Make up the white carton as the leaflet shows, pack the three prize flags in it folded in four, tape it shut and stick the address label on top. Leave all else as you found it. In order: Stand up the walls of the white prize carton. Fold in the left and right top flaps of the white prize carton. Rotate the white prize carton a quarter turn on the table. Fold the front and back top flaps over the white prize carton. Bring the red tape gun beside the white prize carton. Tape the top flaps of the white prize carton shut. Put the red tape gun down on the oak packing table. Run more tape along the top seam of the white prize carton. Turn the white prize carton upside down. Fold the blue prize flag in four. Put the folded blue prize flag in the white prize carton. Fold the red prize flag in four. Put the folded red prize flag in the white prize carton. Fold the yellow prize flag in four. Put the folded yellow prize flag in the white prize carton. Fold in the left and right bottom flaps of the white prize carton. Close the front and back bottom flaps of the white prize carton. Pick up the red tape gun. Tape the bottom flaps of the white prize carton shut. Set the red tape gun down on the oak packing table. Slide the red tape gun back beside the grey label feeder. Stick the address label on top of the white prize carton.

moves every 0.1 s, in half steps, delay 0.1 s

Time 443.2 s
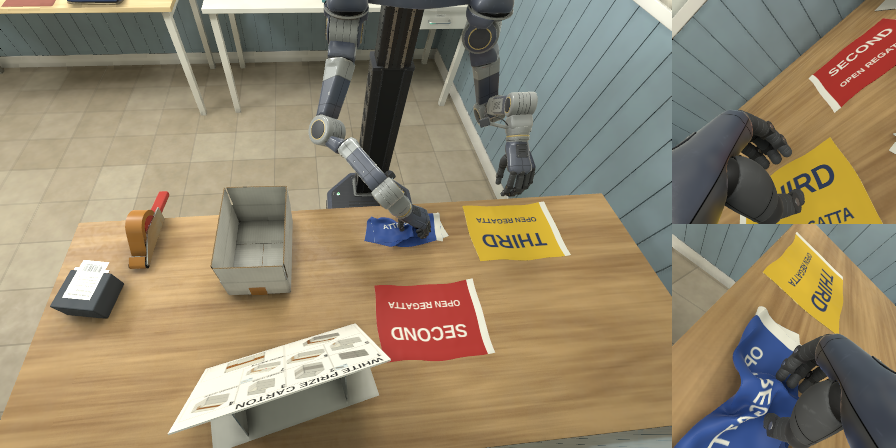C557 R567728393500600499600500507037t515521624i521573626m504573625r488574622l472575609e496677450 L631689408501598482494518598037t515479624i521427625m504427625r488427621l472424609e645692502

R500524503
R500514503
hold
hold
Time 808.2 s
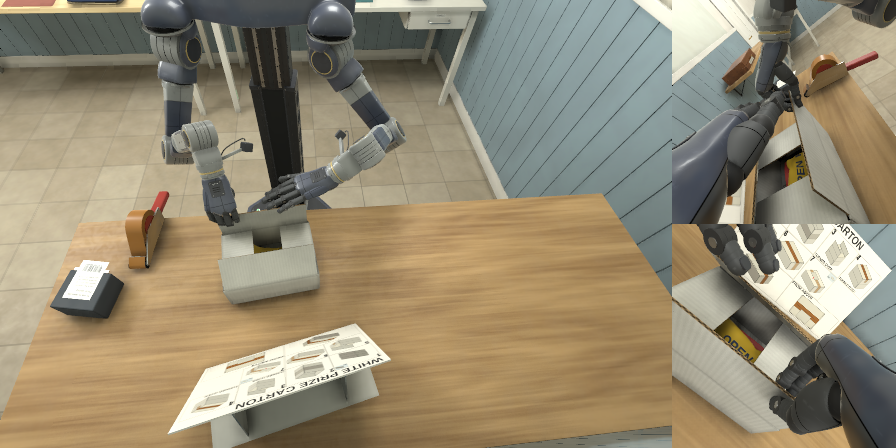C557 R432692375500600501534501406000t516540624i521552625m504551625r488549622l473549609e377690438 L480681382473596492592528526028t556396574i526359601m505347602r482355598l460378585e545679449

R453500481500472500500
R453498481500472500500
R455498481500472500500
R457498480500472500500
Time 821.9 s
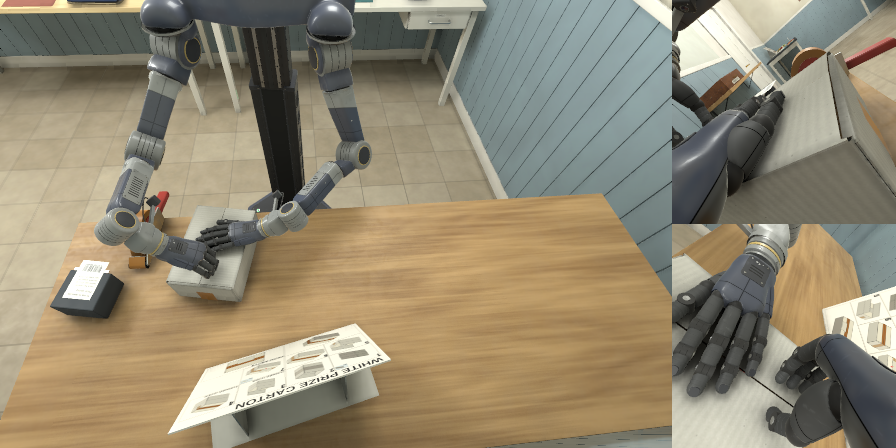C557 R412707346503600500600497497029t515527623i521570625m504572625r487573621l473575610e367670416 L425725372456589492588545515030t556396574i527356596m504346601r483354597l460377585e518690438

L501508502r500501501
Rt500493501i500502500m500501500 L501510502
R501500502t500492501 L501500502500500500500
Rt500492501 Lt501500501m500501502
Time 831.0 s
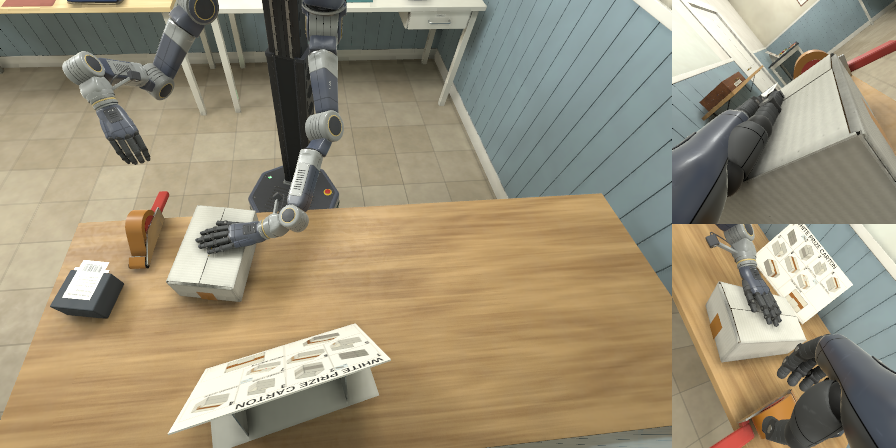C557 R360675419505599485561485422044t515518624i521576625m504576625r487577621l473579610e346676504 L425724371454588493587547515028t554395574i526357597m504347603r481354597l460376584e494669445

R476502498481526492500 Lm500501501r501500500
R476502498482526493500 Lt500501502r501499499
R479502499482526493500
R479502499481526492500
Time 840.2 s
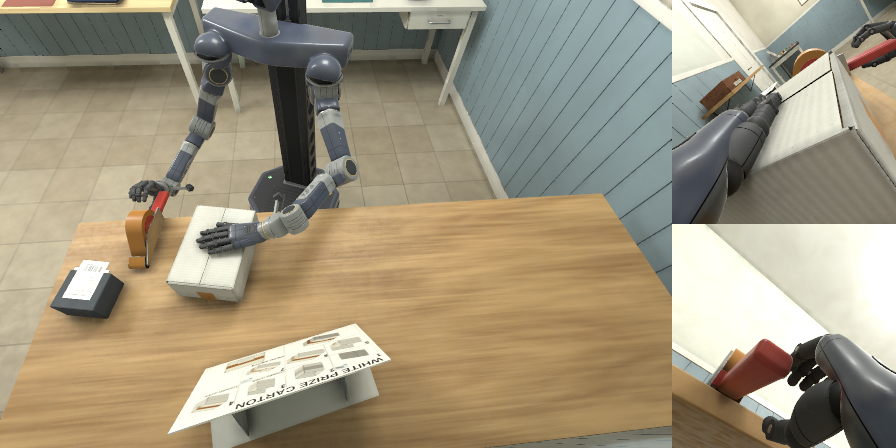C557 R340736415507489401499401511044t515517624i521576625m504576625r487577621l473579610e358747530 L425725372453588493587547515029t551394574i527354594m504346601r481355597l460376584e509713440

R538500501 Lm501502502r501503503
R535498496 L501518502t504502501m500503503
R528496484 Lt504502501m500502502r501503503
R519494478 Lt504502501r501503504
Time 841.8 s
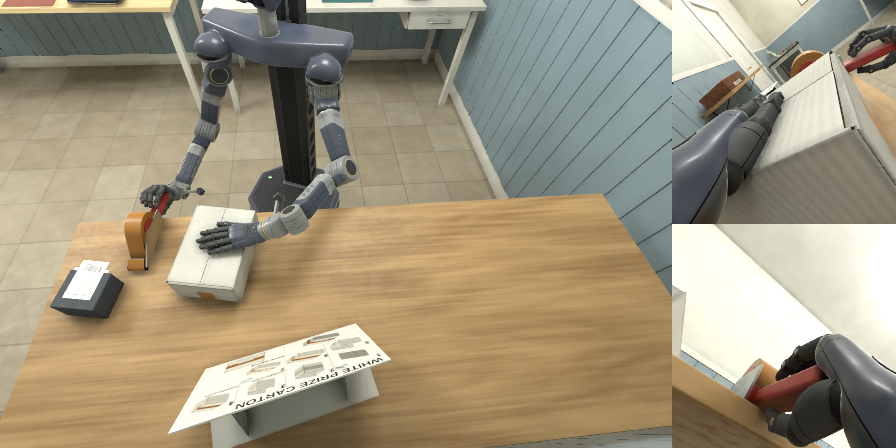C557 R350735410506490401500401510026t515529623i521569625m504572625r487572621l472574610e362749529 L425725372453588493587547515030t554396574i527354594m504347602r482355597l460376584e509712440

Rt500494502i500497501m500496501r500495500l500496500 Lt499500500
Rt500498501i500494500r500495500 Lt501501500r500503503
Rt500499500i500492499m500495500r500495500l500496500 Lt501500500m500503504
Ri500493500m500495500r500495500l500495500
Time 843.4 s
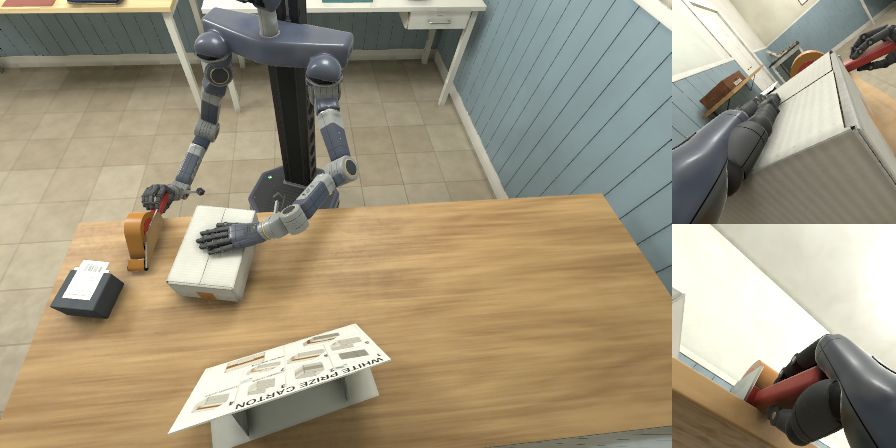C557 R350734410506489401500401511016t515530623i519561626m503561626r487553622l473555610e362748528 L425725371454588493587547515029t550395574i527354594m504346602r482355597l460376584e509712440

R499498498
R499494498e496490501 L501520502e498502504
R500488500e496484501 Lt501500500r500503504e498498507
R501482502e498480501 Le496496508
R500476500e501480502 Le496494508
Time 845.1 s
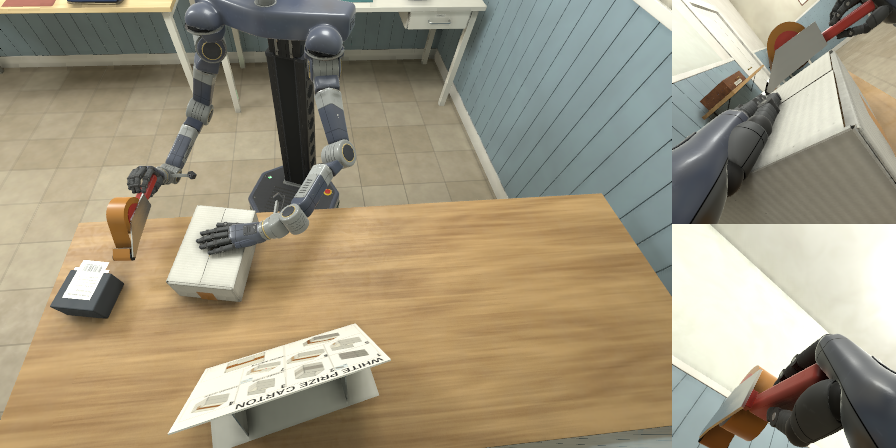C557 R350709410505491401500400509016t514528624i519559626m504559625r487553622l473555610e362724529 L425725371453588493587547515029t550395574i527354594m504347602r483355597l460376584e506697444

R501456502e499460496 Lt501500500e485474507
R500458503e499460496 Lt502501501e485474507
R501462502e499460496 Lt501500500r499502503e484472505
R500466500i500475488m501491495e498460494 Le484470505
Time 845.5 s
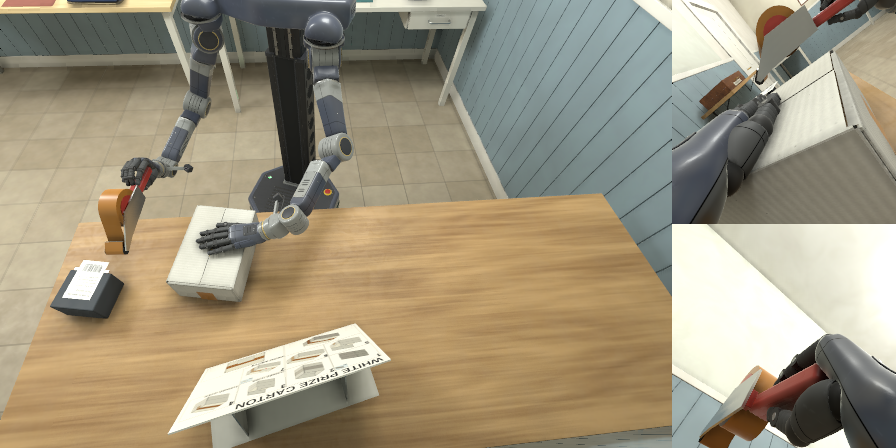C557 R350700410505491401500400509016t514528624i519559626m504559625r487553622l473555610e362715529 L425725371454588493587547515029t550395574i527354594m505347602r483355597l460376584e503690445

R500468500e498460494 Le482470503
R503470500e498462494 Lm499502503r499502502e481472502
R503472500i497477489e499470496 Lt500501501r499501501e484478502
R501478502e498480497 L501518504e486484501
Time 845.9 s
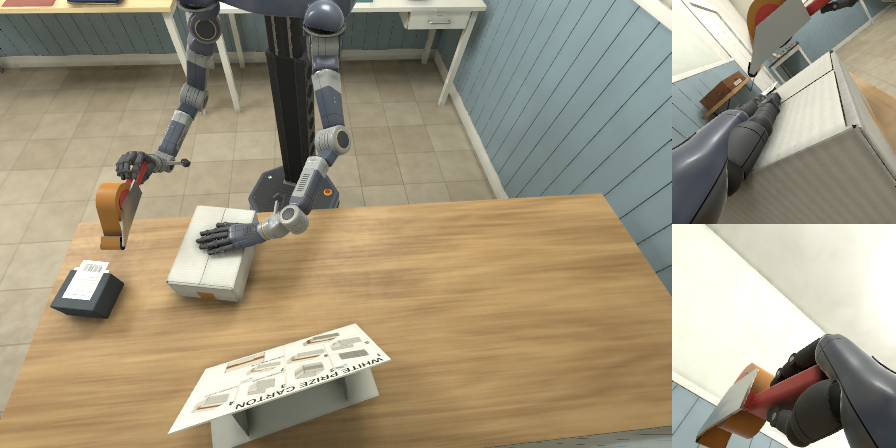C557 R350693410505491401500400509016t514528624i523558626m505560625r487553622l473555610e362707529 L425725371453588493587547515029t551394574i527354594m505347602r483355598l460376584e500683446

R501484502e498484497 Lr499502502e488488501
R501486502e499488496 Lt501500501
hold
hold
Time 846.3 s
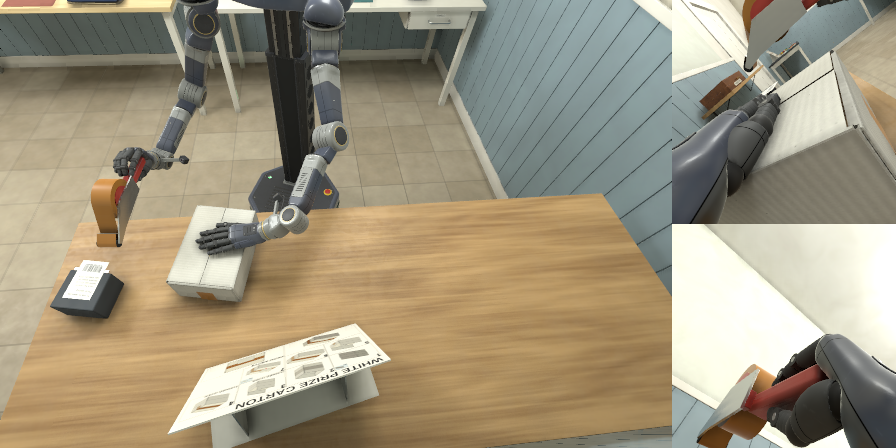C557 R350690410505491401500400509016t514528624i521558626m504560625r487553622l473555610e362703529 L425725371453588493587547515029t550395574i527354594m504346602r482355597l460376584e499680446

R502498499 Lt500501500r500503502
Lm501503502
hold
Lt502501501m500502501r500503503
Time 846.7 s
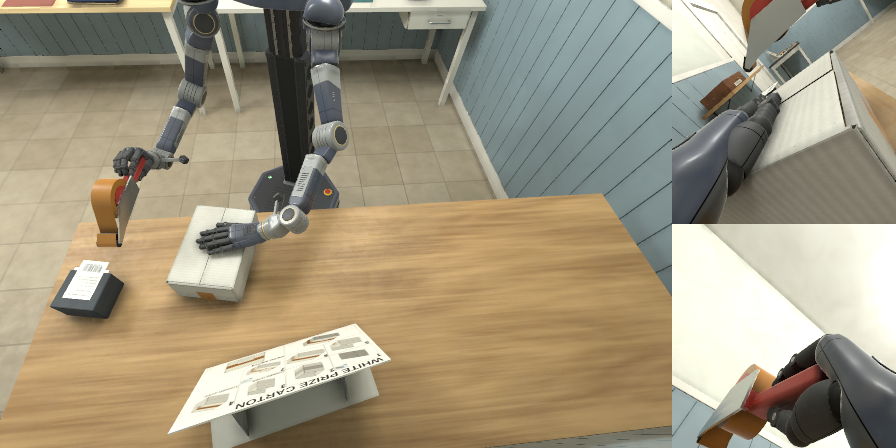C557 R350690410506491401500400509016t514528624i521558626m504560625r487553622l473555610e362703529 L425725371453588493587547515029t550395574i527354594m504347602r482356597l460376584e499680446

R513484500502500499500 L502520506m499503503r500502503
R532466493513500500500i498476488m500491496 L502522506t501500501m499501502
R544452489521500501500 L502524506
R549448488524500502500 Lm500502503r500503504
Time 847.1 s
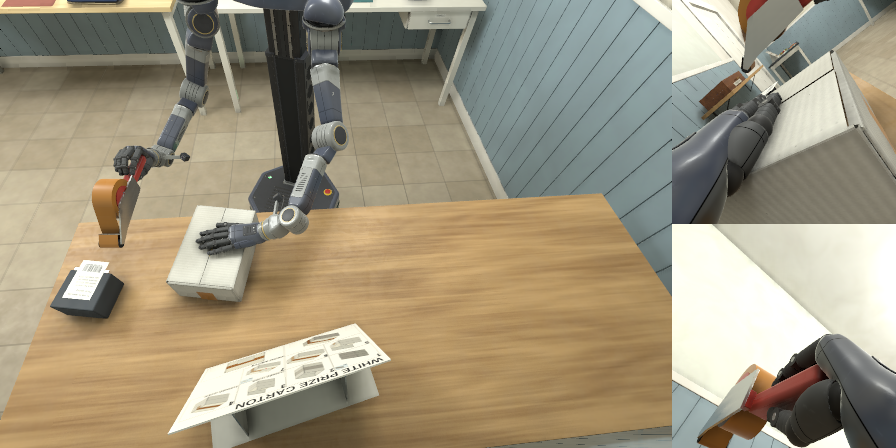C557 R353687409505496400500400504016t514528624i522558626m504560625r487553622l473555610e364704531 L425725371453588493587547515029t551395574i527354594m504347601r482355597l460376584e499679445

R549448488523500500500 L502526503
R547448486523502500500t505535485i496478489 Lt500501500r500502503
R547448486524502502500
R547450486524500502500 Lr501502503
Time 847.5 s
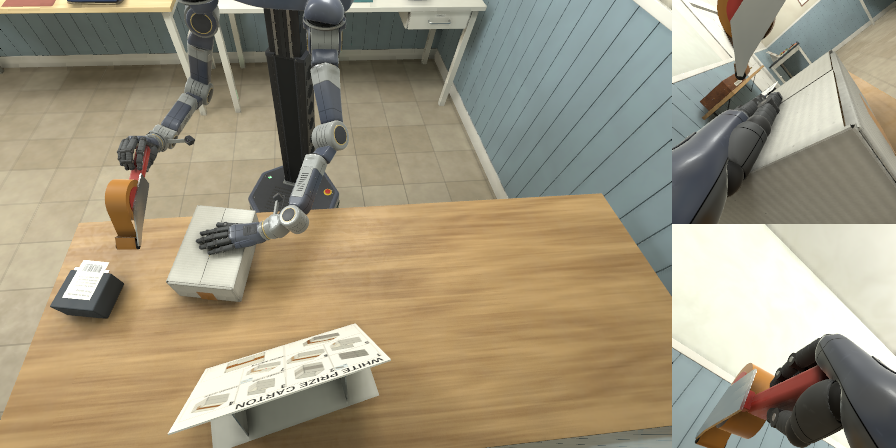C557 R364676406505516401500401484016t514528624i523557626m504560625r487553622l473555610e366705535 L425725371453588493587547515029t552395574i527354594m504346602r482355598l460376584e498679446

R547450486523500500500i498476488 Lt499500501
R550448487523502500500 Lr500504504
R550448487523500500500 Lm499503503r500506506
R549448485522500503500 Lr500505505
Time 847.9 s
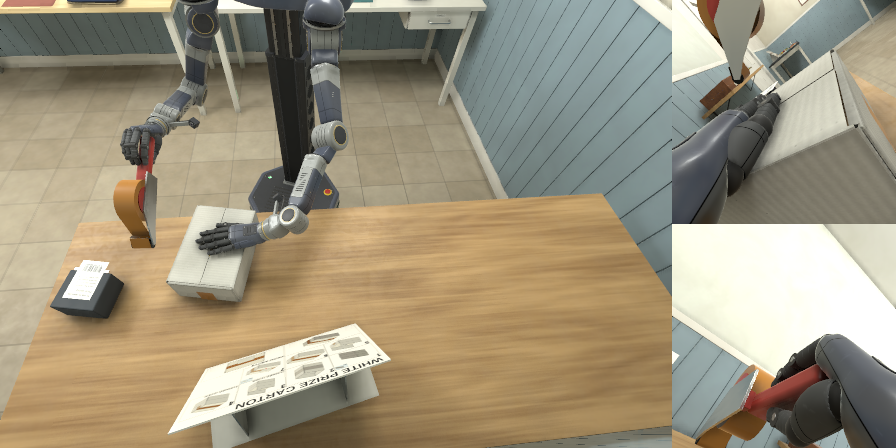C557 R374667403504536407501407464016t515528624i522558626m504559625r487553622l473555610e362703530 L425725371453588493587547515029t550394574i527354594m505346602r482355598l460376584e498679445

R546450485522502503500 Lt499500500r500501501
R546450485523502500500 Lr500502501
R546448485523502500500
R549448485521500501500
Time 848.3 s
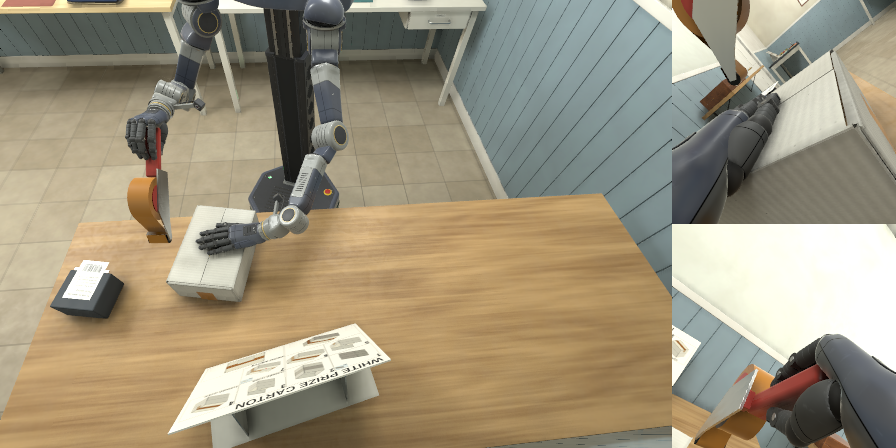C557 R384657399503555416501416445016t515528624i523558626m504560625r487553622l473555610e354696514 L425725371453588493587547515029t549394574i527354594m504347602r482355597l460376584e498679445

R548450484523500500500e474422404 Lr501503503
R545450483523502500500e484412404
R546448485522502503500t506535485e502414408
R548450484524500502500
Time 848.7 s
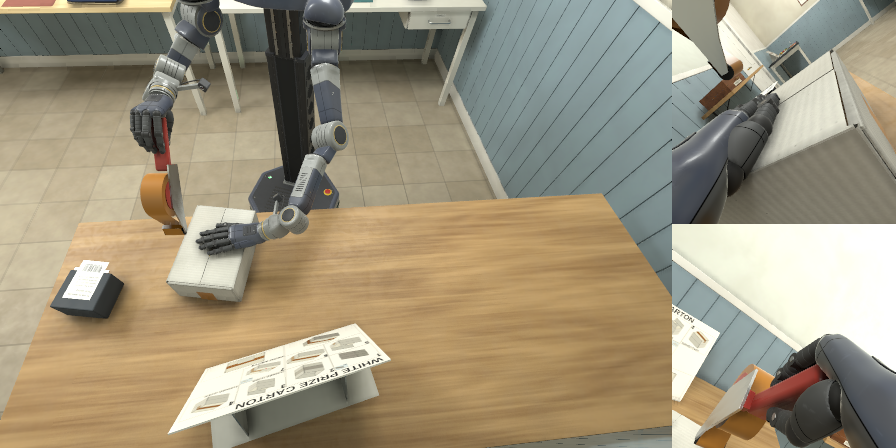C557 R395646396502570429501429430016t515528624i523558626m504560625r487553622l473555610e349680492 L425725371453588493587547515029t549394574i527354594m505347602r482356597l460376584e498679445

R548450484523500500500
R546450485523502500500 Lr501503504
R536460488518502501500 Lm499503503
R516480495 Lt500500501
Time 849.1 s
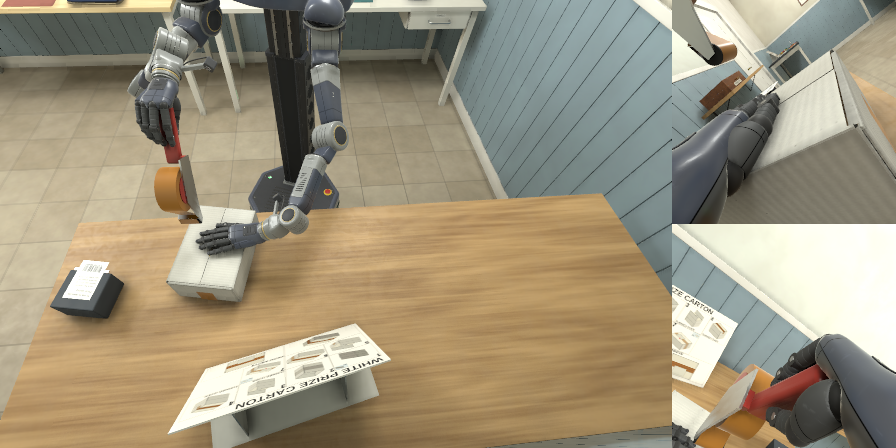C557 R405636393501583444501444417016t515528624i523558626m504560625r487553622l473555610e355661475 L425725371453588493587547515029t549394574i527354594m505347602r482355597l460376584e498679445

R502496499 Lr500502503
hold
hold
Lm499503504r501502502
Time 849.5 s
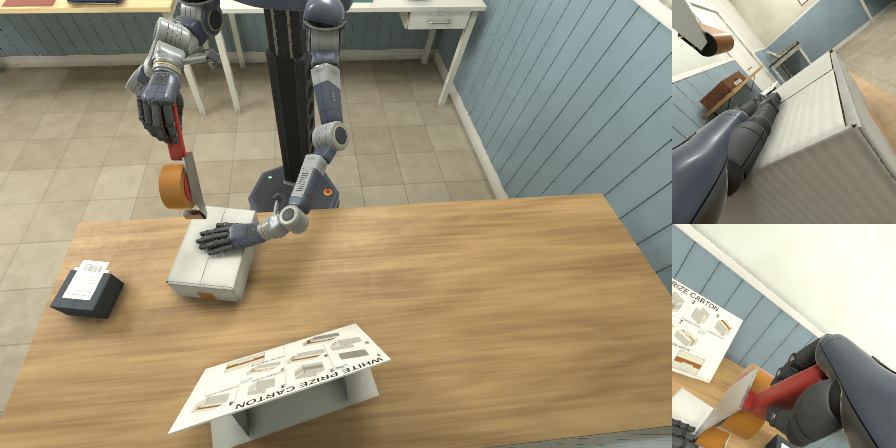C557 R407634393500585448501448415016t515528624i523558626m504560625r487553622l473555610e357657472 L425725371453588492587547515029t551394574i527354594m504347602r482355597l460376584e499680446

Lt499501501r501501501
R499498498 Lt500501501r501501502
Lt501501501r501502502
Rt505534486i496475488m500492497 Lt502501501m499503503r500502502
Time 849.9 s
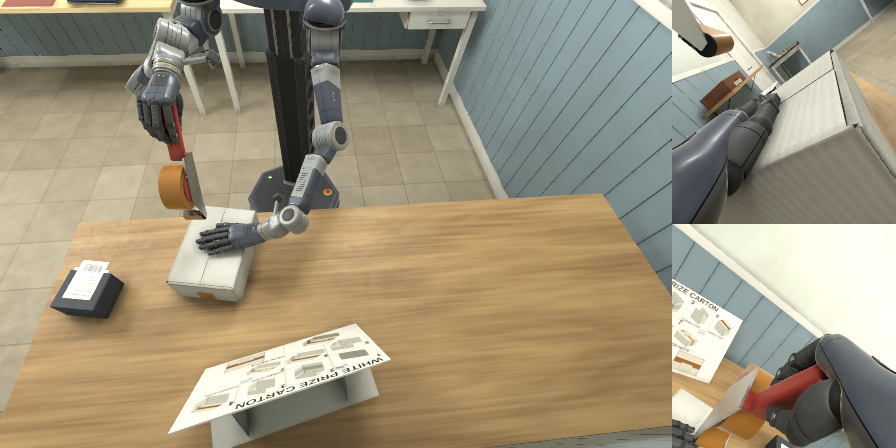C557 R407634392500585447501447415016t515528624i523558626m504560625r487553622l473555610e357657472 L425725371453588493587547515029t550394574i527354594m504346602r483355597l460376584e499680446

Lt501501501r500502502
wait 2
L502526506
L502526509 B501501499
L501526512 B502502499
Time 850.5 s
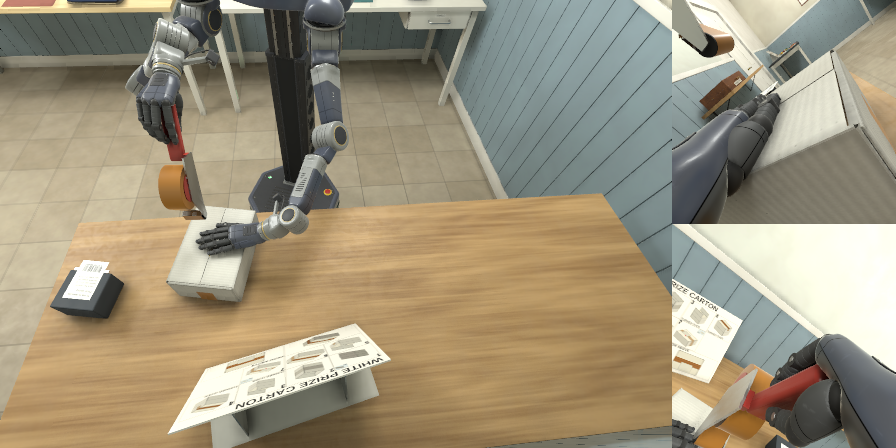C557 R407634392500585447501447415016t516528624i523558626m504560626r487553622l473555610e357657472 L425725371453588493587547515029t550395574i527354594m504347602r482355597l460376584e498679445

L501526514 B503503499
Ri496474487 L501526514t501500500 B504504498
L501526517r500503503 B504505498
R500498500 L501526517499498498500 B505505498
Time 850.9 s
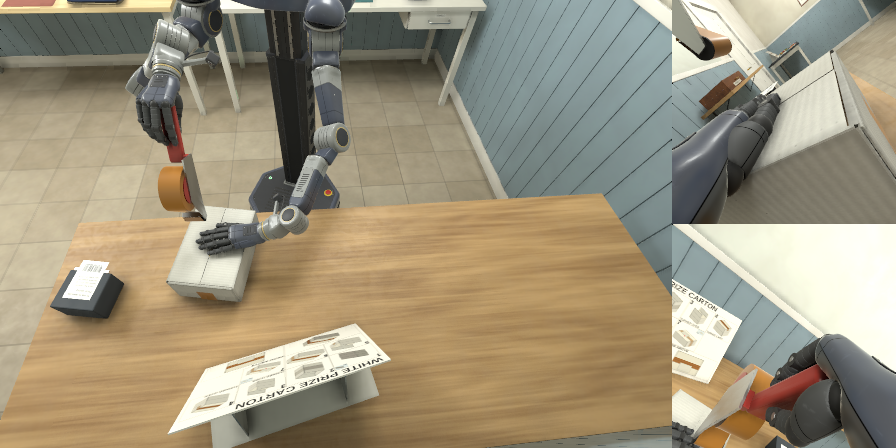C557 R407634391500585447501447415016t516528624i523558626m504560626r487553622l473555610e357657471 L425725371453588493587547515029t550395574i527354594m504347602r482355597l460376584e500681445

L500526520 B506505497
L501526522t501501501m500503504 B507506497
L500526523500498497500 B507508497
L498526524r501502503 B508508496
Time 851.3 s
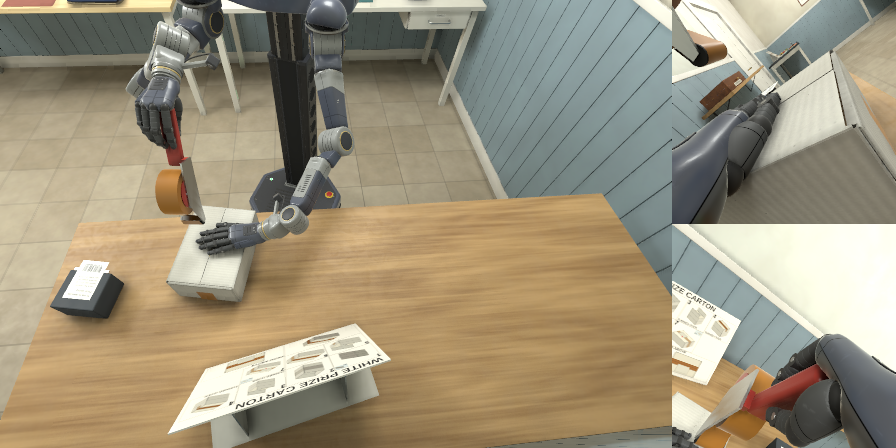C557 R408634388500585447500447415016t515528624i522558626m504559626r487553622l473555610e358657468 L425725371453588493587547515029t550394574i527354594m504347602r482355597l460376584e504684444

L499526526 B508508496
L498526527499498498500 B509509496
L497526530 B509510495
L497526530r500503503 B510510495
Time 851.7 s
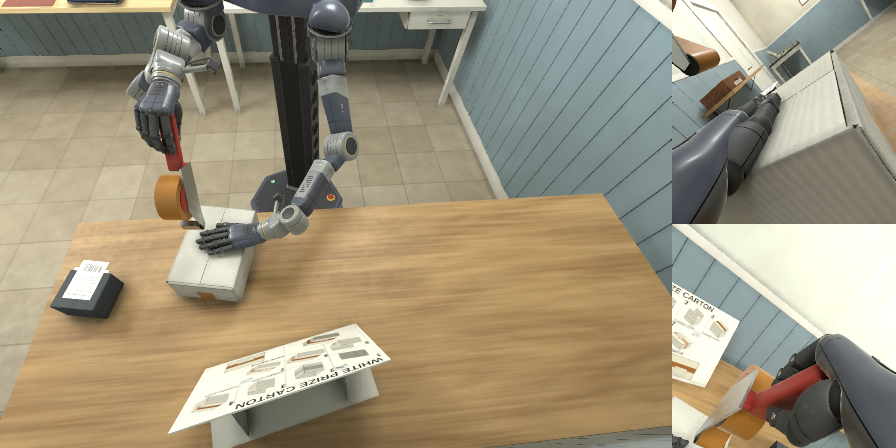C557 R409634383499585447499447415016t515528624i522558626m504559626r487553622l473555610e360657464 L425725371453588493587547516029t550394574i527354594m505347602r483355598l460376584e509688442

L497526530500498497500 B510510495
L497526532m500503503r500502502 B511511495
L497526532 B511511495
L497526532499498498500m499503502 B511511495
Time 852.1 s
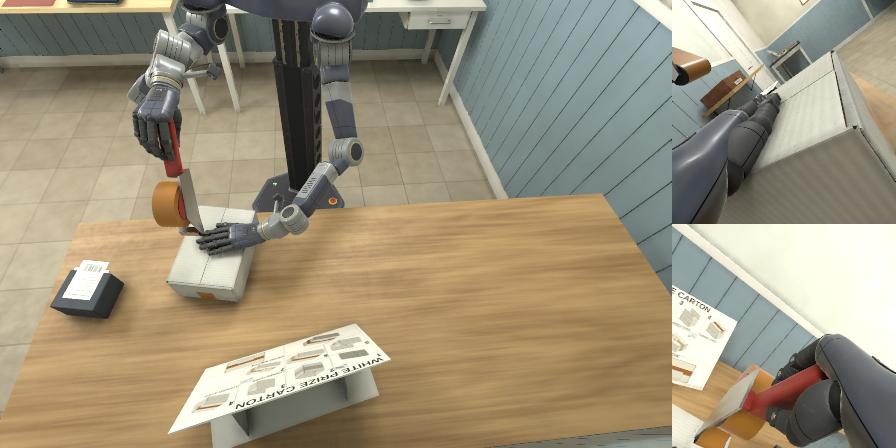C557 R409634379498585447498447415016t515528624i522558626m504559626r487553622l473555610e362657460 L425725371453588493587547516029t550395574i527354594m505346602r483355597l460376584e512691441

L497524532e509516526 B511511495
L497524535 B512512494
L495524534499498498500r500503503 B512512494
L495524534 B512512495
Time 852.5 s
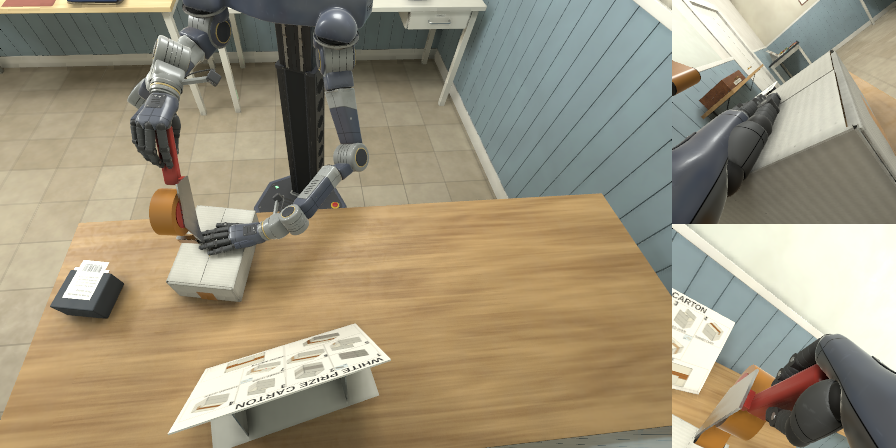C557 R410634373497585448496447415016t515528624i522558626m504559626r487553622l473555610e364657456 L425725371454588493587547515029t550394574i527354594m504347601r482355597l460376584e516694438

L495524534498498497500m500502503 B512512495
L497524532t501500500 B512512494
Ri498473486 L497524532499498498500 B511511494
L496524531m500503504 B511511495
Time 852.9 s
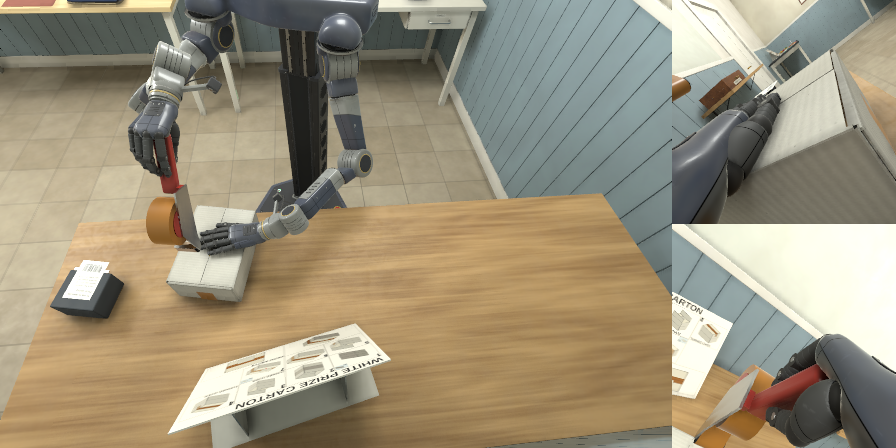C557 R411634367496585448495447415016t515528624i522558626m504559626r487553622l473555610e366657450 L425725371454588493587547515029t550394574i527354594m504346601r482355597l460376584e520697435

L494524532t501501501 B511511495
L496524531499498498500m500504504 B511511495
L497524530 B511510495
L496524528 B510510495
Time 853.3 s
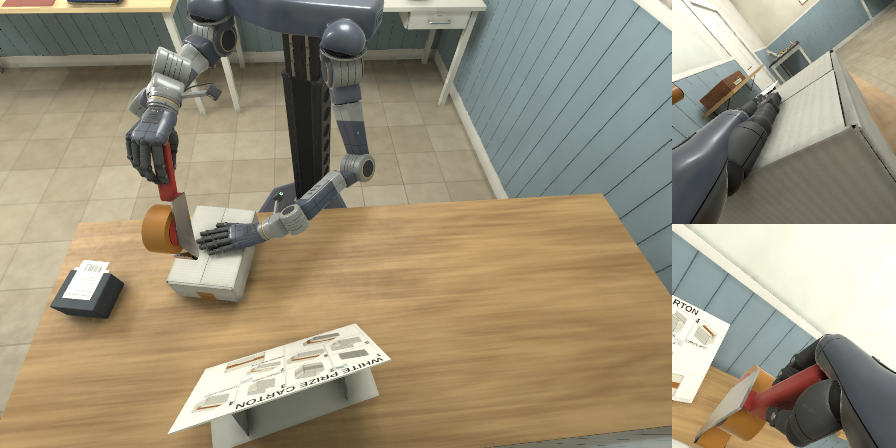C557 R411634362496585448493448415016t515528624i520558626m504559625r487553622l473555610e368657446 L425725371454588493587547516029t551394574i527354594m504346602r482355597l460376584e522700434

L496524528499500498500 B509510495
L496524528499498498500e500510523 B509509496
L497524525m500504504 B509509496
L495524524499500498500r500503504 B508508496
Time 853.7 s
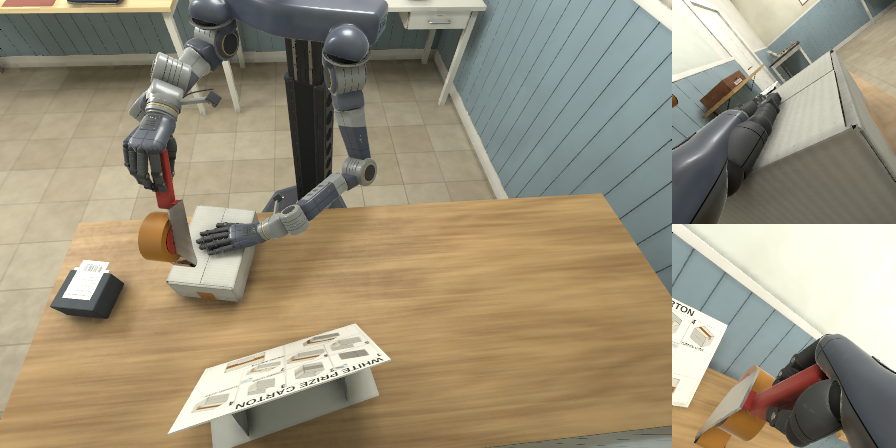C557 R412634357495585448492447415016t515528624i520558626m504559625r487553622l473555610e370657441 L425725371454588493587547516029t551395574i527354594m504347602r482355597l460376584e524702432

L497524522m500504505 B507507496
Rt504534487 L496524521499500498500m500504505 B507507497
L497524520r500503503 B506506497
L498524517499500498500m500504504 B505505497
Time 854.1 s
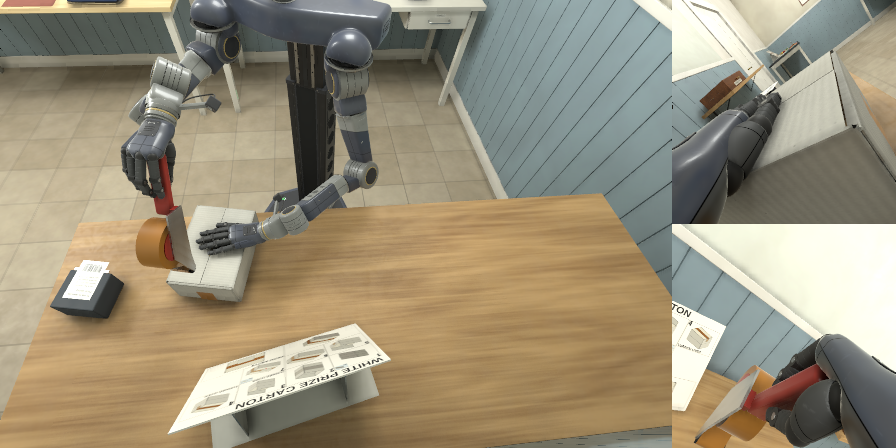C557 R412634353494585448491447415016t515528624i520558626m504559625r487553622l473555610e371657438 L425725371453588493587547516029t551395574i527354594m504347602r482355598l460376584e525704431

L497524515m500503504r500502502 B504505498
L497524515r500503503 B504504499
L498524511498500497500 B503503499
L497524510m500505505 B502502499
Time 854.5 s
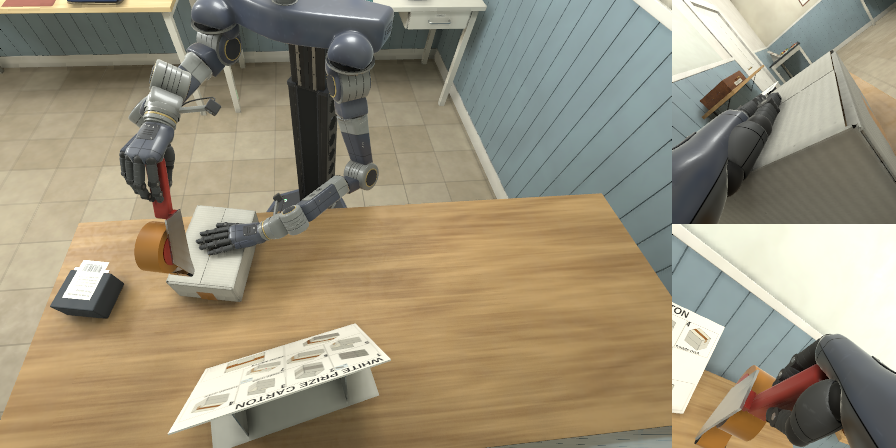C557 R412634351494585448490448415016t515528624i520558626m504559625r487553622l473555610e372657436 L425725371453588493587547516029t551395574i527354594m504346602r482355597l460376584e525705430

B502501499
hold
Lm500503503
L498524504
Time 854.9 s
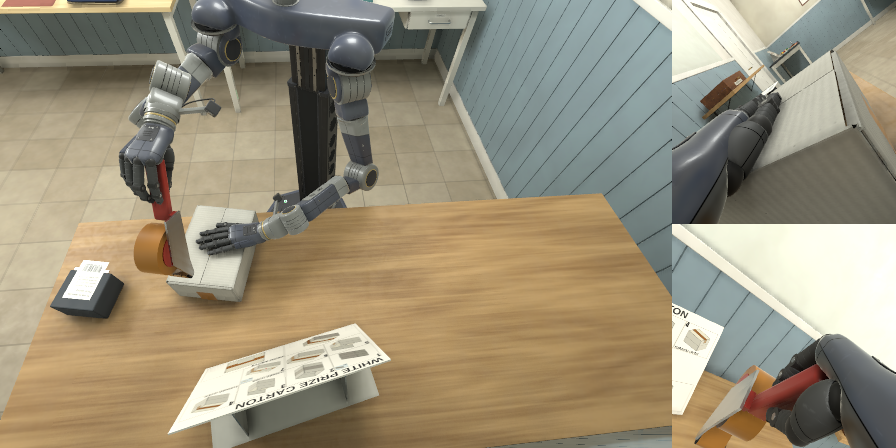C557 R412634350494585448490447415016t515528624i520558626m504559625r487553622l473555610e372657435 L425725371453588493587547515029t551395574i527354594m504347602r482356598l460376584e525705430

hold
Lr500502502
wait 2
R500506480504500499500 L500500500500500500500r500502503
R500516460512498499500
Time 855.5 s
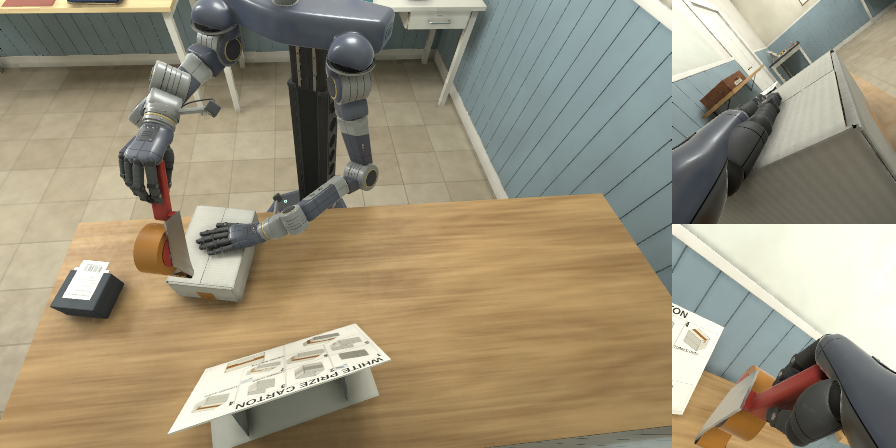C557 R412635349494585448490448415016t515527624i520558626m504559625r487553622l473555610e372657435 L425725371454588493587547516029t551395574i527354594m504347602r482355597l460376584e525705430

R501518452514498499500
R502516453514498499500 Lr500502502
R502514456514498499500 Lt499500500
R500518457513498500500 Lm499502502
